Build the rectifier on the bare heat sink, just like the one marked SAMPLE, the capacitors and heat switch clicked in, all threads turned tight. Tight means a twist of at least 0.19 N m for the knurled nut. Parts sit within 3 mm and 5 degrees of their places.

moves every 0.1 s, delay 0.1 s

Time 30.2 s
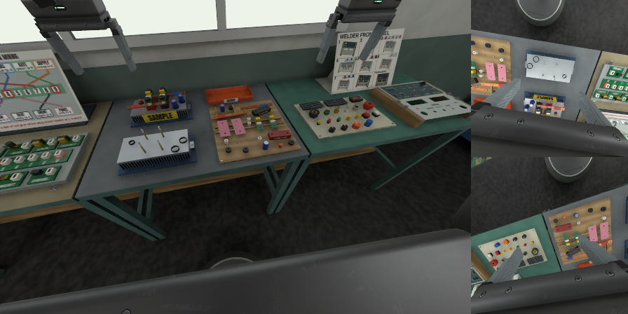C552 R569546366500600500401500486110e586482305 L422545350500600500401500486110e412480286

hold
R500498500 L500498500
R500494500e500494500 L500494500e500494500
R500487500e501487500 L500487500e499487500
R500481499e501480500 L500481500e498480500
R500476499e499477500 L500476499e501477500
R500471499e496475499 L500471499e505475499
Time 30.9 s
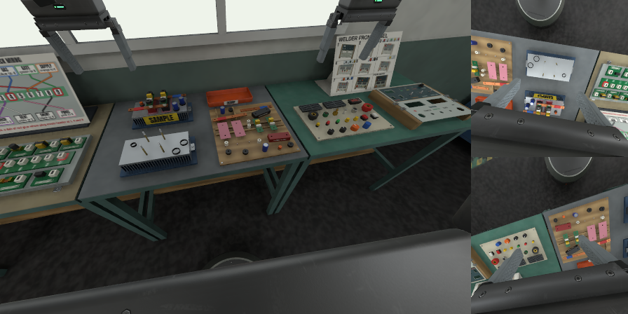C552 R569546366500600500401500486110e585480305 L422545350500600500401500486110e412479286

R500471500e495475499 L500471500e505476499
R500475500e497477500 L500475500e502477500
R500477500e499478500 L500478500e500478500
R500480500e501479500 L500480500e499478500
R500478500e501478500 L500478500e500478500
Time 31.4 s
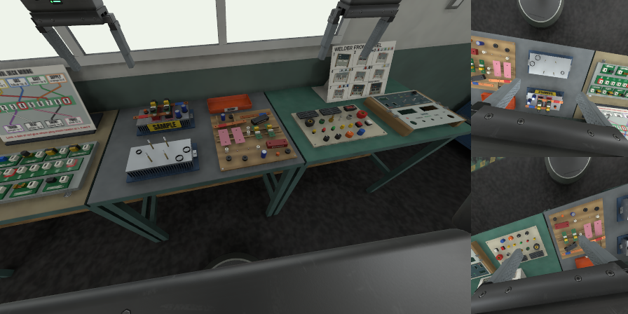C552 R569544366500600500401500486110e584480305 L422544350500600500401500486110e414478286

R500478500e500478500 L500477499e499477500
R500477500e500477500 L500477500e500478500
R500478500e500478500 L500478500e499478500
R500478500e501478500 L500479500e499478500
R500478500e501478500 L500479500e499478500
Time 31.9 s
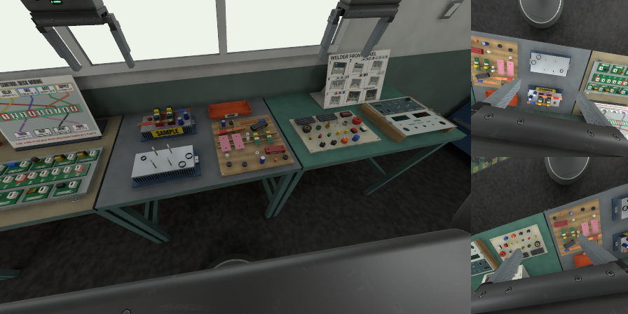C552 R569544366500600500401500486110e584480305 L422544350500600500401500486110e413478286

R500478500e501478500 L500477500e500477500
R500477500e500477500 L500477500e500477500
R500478500e501477500 L500478499e498477500
R500481499e504479501 L500482499e495479501
R500488499e506485501 L500488500e495484501
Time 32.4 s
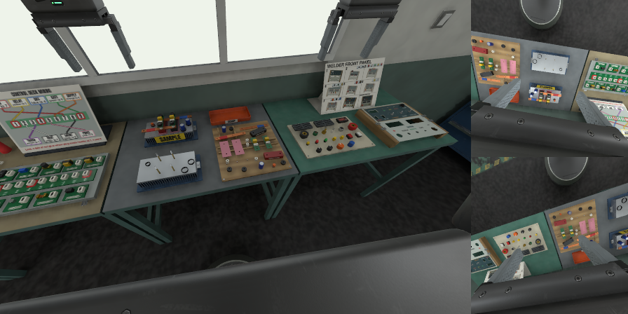C552 R569545366500600500401500486110e585480305 L422544350500600500401500486110e413479286

L500494500
hold
L500500500
hold
hold
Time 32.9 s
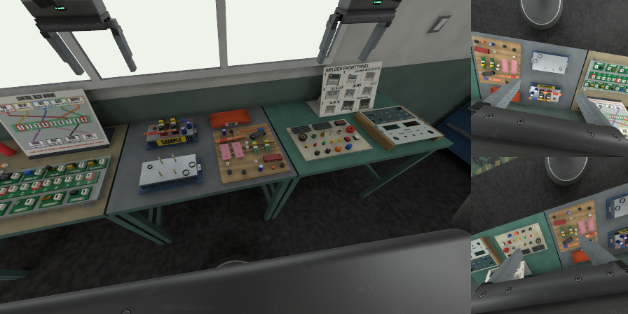C552 R569546366500600500401500486110e586482305 L422546350500600500401500486110e412480286

hold
B501500503
B505500513
B510500528
R497500503 L497501501 B515501543
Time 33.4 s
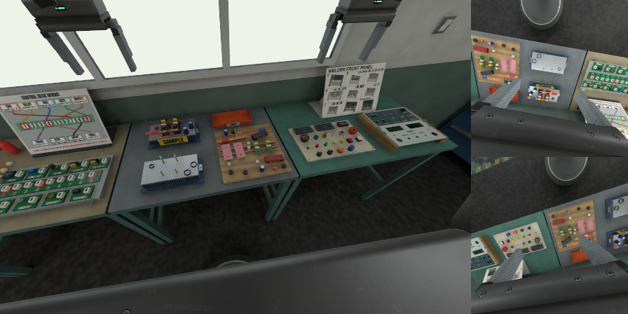C552 R569546366500600500401500486110e585482306 L422545350500600500401500486110e411480287

B520501555
R494500503 L494501502 B524501564
B526502571
B526502574
L500499497 B527502575
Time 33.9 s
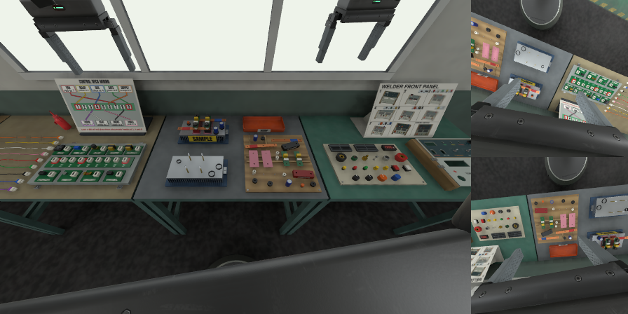C552 R569546366500600500401500486110e585482305 L421546350500600500401500486110e412480285

B526502571
B524502565
B521501556
L501499500 B516501545
B511501531
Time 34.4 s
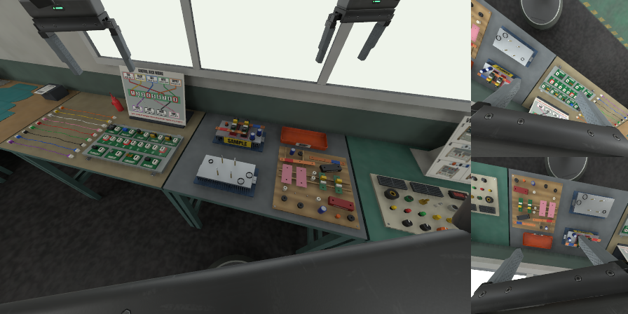C552 R569546366500600499401500486110e586482305 L422546349500600500401500486110e412480285

R504499496 L504498497 B506500517
L504498497
R504499497
hold
hold
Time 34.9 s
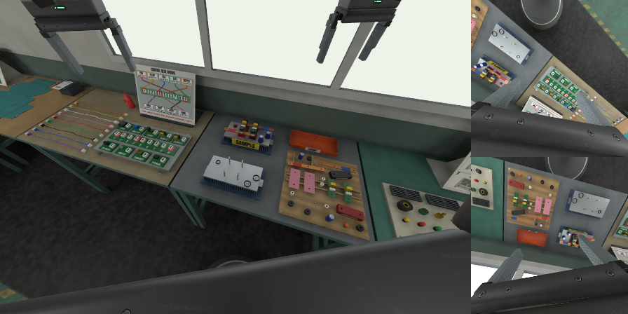C552 R569546366500600500401500486110e585482306 L422545350500600500401500486110e411480286

hold
hold
hold
hold
hold
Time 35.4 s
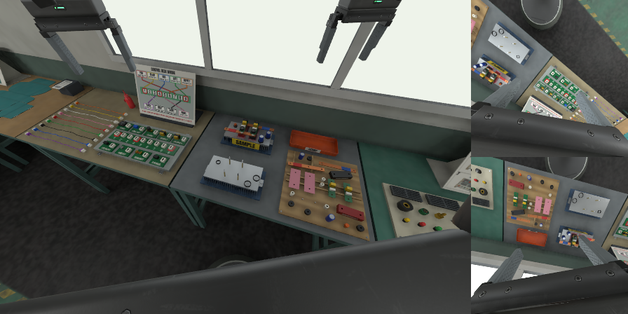C552 R569546366500600500401500486110e586482306 L422545350500600500401500486110e412480286

hold
R500501500500499500500 L499500500
R502505499500494500500e504499497 L497500498500499500500
R505512497500487500500e509498494 L495500494500498500500
R510521495500477500500e518501493 L492499489500497500500e489493487
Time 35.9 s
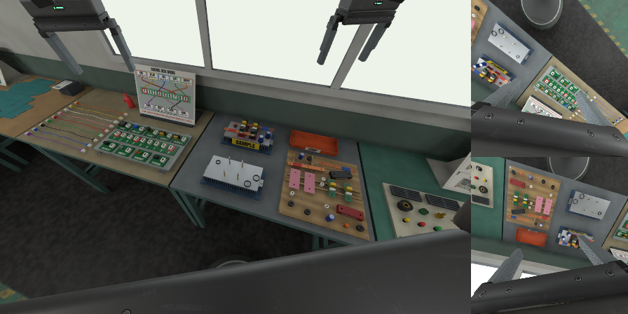C552 R570548366500600500402500478110e588481304 L421546349500600500401500485110e411480285

R515529493500468500500e528508496 L489499484500496500500e484492483
R518538491500459500500 L486499477500495500500e477493479
R520543491500454500500e537520500 L485500471500494500500
R520544491500452500500e538525502 L485500464500494500500
R520543491500452500500e538529503 L485500458500493500500
